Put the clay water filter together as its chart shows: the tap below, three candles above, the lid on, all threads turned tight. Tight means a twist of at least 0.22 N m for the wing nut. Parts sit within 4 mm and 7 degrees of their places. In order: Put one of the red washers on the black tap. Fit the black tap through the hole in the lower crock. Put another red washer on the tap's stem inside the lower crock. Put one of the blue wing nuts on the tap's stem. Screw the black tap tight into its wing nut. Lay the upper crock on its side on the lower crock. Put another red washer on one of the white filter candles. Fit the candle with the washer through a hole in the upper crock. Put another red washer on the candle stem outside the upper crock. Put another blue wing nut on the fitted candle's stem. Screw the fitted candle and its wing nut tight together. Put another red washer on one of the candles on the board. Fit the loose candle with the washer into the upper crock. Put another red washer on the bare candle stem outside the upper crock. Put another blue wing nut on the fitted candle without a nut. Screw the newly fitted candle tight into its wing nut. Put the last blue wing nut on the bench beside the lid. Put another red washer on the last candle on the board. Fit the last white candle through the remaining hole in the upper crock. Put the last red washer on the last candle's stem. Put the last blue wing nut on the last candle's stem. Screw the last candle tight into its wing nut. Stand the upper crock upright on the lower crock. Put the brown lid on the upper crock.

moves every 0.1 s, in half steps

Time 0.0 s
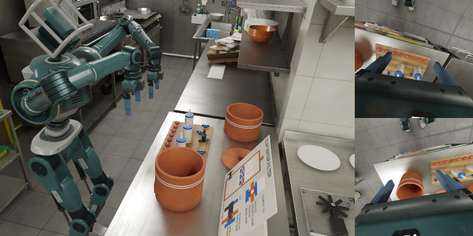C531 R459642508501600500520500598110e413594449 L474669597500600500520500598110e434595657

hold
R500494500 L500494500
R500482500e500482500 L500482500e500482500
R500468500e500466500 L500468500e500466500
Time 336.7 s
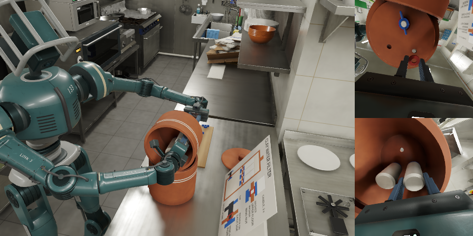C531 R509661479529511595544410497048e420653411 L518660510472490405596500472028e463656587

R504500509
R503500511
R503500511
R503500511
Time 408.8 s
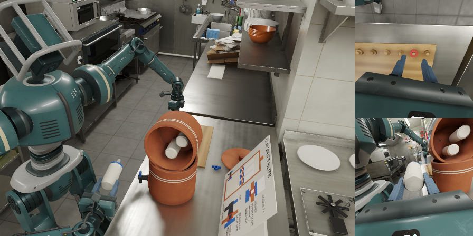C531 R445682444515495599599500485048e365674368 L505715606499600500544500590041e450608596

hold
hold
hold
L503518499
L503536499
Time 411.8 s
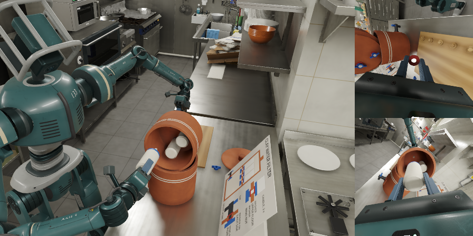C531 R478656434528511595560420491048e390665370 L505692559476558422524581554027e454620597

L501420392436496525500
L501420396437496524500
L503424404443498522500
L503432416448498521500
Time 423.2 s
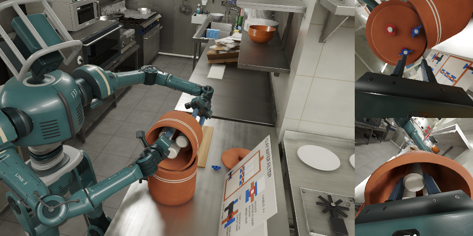C531 R494661487527511596560420493048e416667396 L525667516471527408565576502038e470640585

L590514492523534416500
L586518495525540417500
L574528497527546423500
L558540499529552427500
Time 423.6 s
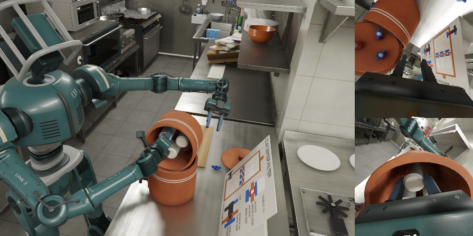C531 R494661487527511596560420493048e416667396 L544670515477559423596524489038e483642567

L541558501530558432500
L528574507532562438500
L521590512533568443500
L515596514535572448500
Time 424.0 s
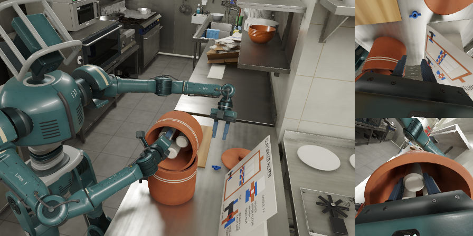C531 R494661487527511596560420492048e416667396 L553686516484586452581483443038e487641559

L511598513536574454500
L506596513537576461500
L505592512536574470500
L503584511535570476500
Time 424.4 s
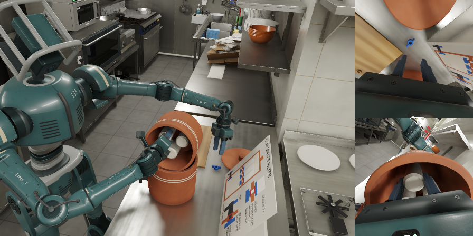C531 R494661487527511596560420492048e416667396 L554704518493598479539484409038e488646555

L502564508528554484500
L501544505519538491500
L500522504512520495500
L501506503
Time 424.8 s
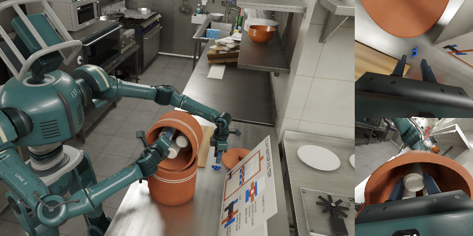C531 R494661487527511596560421492048e416667396 L555717519500600500502500400038e488649552

hold
hold
hold
hold
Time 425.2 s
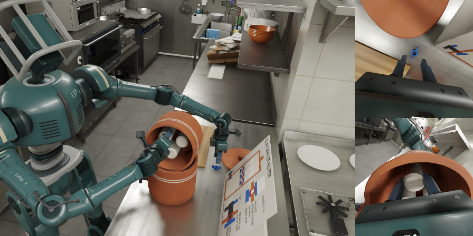C531 R494661487527511596560420492048e416667396 L555717520500600500502500400038e488649552

hold
L500516500
L501534498
L501546498
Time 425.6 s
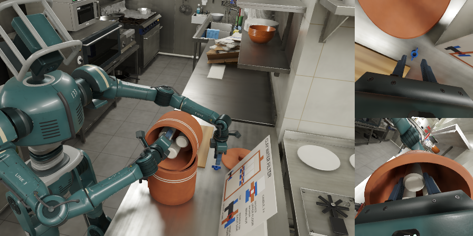C531 R494661487527511596560420492048e416667396 L555720519500600500502500400038e488650551

L501550498
L500544500
L500530500
L500516500
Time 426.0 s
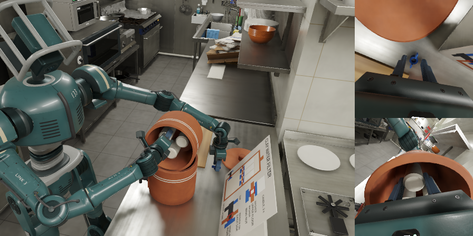C531 R494661487527511596560420493048e416667396 L555730519500600500502500400038e488654547

hold
hold
L500498500500500500462
hold
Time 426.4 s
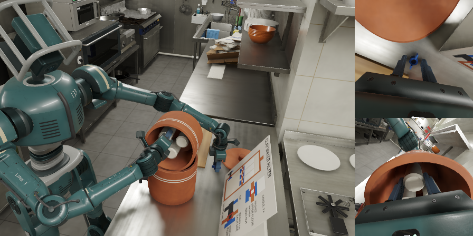C531 R494661487527511596560420492048e416667396 L555730519500600500502500400035e488654546

hold
hold
hold
hold
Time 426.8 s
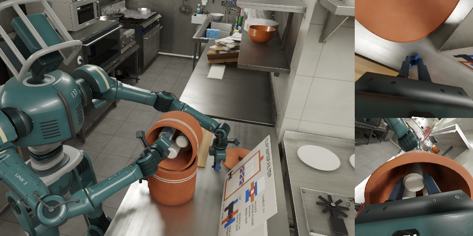C531 R494661487527511596560420492048e416667396 L555730519500600500502500400020e488654546

hold
hold
L498480499500498500500
L494458499497494501500
